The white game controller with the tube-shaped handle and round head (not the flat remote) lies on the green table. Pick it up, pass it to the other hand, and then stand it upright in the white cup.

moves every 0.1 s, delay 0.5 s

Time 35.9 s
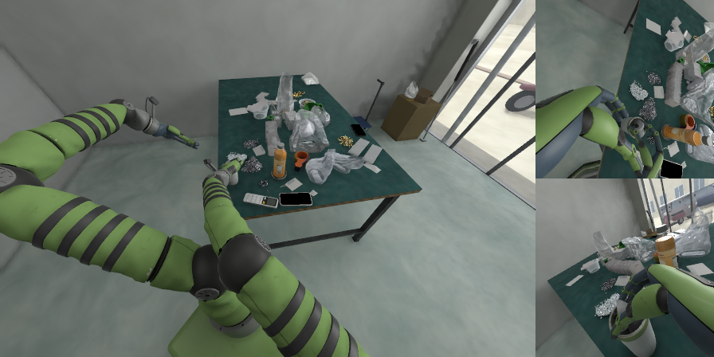C547 R450652415460559571584493553045t515512647i523572645m505572644e491589281 L423615407585552489531436430077t515505644i523413644m506413644e387559298

R501494499i500508499
R502487498t500494498
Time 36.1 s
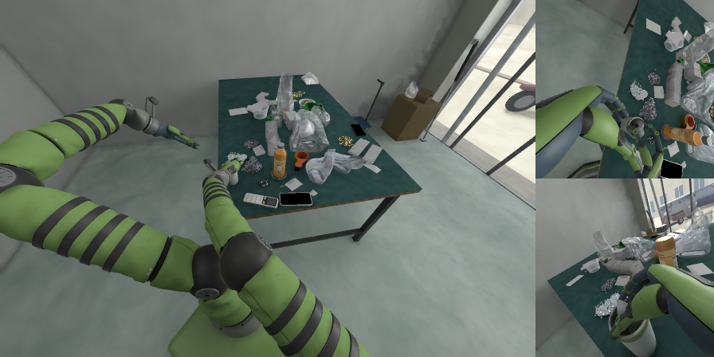C547 R450652415460559571584493553047t516512647i523573645m505573644e491589281 L423615407585552489531436430077t515505644i523413644m506413644e387559298

R502481496t500499499
R504474491
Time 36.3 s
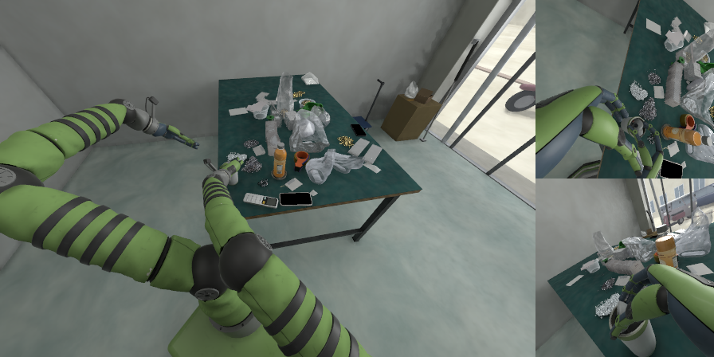C547 R450652414460559571584493553049t516511648i523574645m505575644e491589281 L423615407585552489531436430077t515505644i523413644m506413644e387559298

R507469486
R512467478
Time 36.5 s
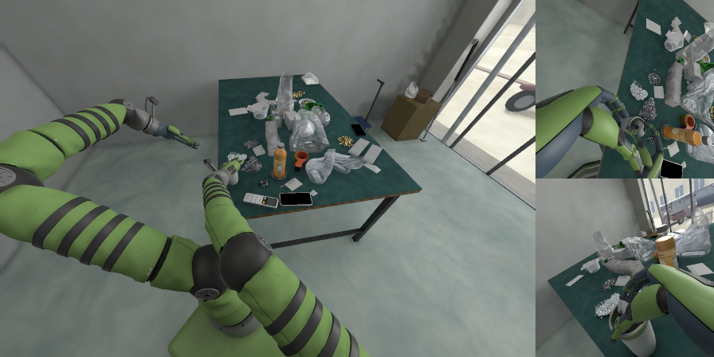C547 R450652414460559571584493553064t515502646i523581645m506581644e491589281 L423615407585552489531436430077t515505644i523413644m506413644e387559298

R516467472
R519468466
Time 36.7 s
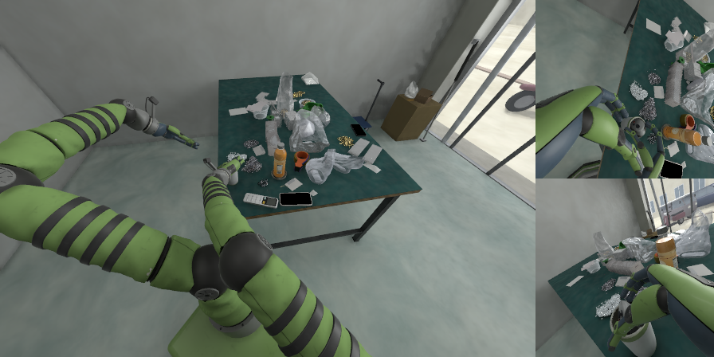C547 R450649414460558571584493553070t515498645i523583644m506583644e492587280 L423615407585552489531436430077t515505644i523413644m506413644e387559298

R519469467e503462467
R515475473e509468478
